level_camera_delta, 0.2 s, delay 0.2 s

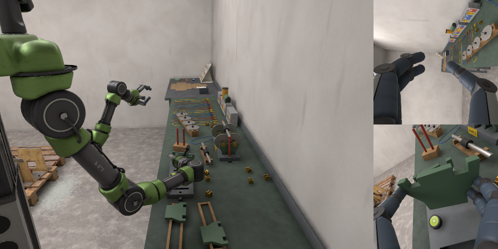R -41 624 1176, -1 36 93, 93 35 -13, 101, tips 0 -58 146, 12 63 147, -12 58 147. L -233 341 1456, 57 2 82, -1 100 -2, 35, tips 0 27 145, 12 -26 147, -12 -25 146. Base. Camera 1600, -1 35 94, 100 2 0

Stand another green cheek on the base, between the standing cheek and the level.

R487528530514487488485t500525500i500472502m500485501 L500500500500500500499t500500500i500500500m500500500 B500500500
